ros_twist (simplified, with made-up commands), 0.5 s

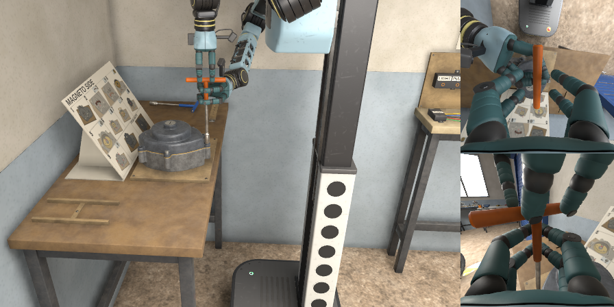R 303 8 1093, 40 92 3, 92 -40 -1, 0, tips 19 -8 130, 19 5 131, -19 7 130, -19 -6 130. L 297 -3 1154, 0 2 -100, -12 99 2, 41, tips 18 28 131, 19 -29 131, -19 -29 131, -19 28 131. Base. Camera 155 1162 1520, 5 -88 -47, -100 -6 0

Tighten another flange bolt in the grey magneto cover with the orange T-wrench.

right_twist: {linear: {x: 0.001, y: 0.001, z: 0.000}, angular: {x: 0.00, y: 0.00, z: 0.00}}
right_gripper: {position: 0.000}
right_thumb: {thumb_x: 0.000, thumb_y: 0.000, thumb_z: 0.000}
right_index: {index_x: 0.000, index_y: 0.000, index_z: 0.000}
right_middle: {middle_x: 0.000, middle_y: 0.000, middle_z: 0.000}
right_ring: {ring_x: 0.000, ring_y: 0.000, ring_z: 0.000}
left_twist: {linear: {x: 0.001, y: 0.002, z: -0.007}, angular: {x: -0.01, y: 0.01, z: 0.01}}
left_gripper: {position: 0.025}
left_thumb: {thumb_x: 0.000, thumb_y: -0.019, thumb_z: 0.000}
left_index: {index_x: 0.000, index_y: 0.014, index_z: 0.000}
left_middle: {middle_x: 0.000, middle_y: 0.017, middle_z: 0.000}
left_ring: {ring_x: 0.000, ring_y: -0.015, ring_z: 0.000}
cmd_vel: {linear: {x: 0.000, y: 0.000}, angular: {z: 0.000}}
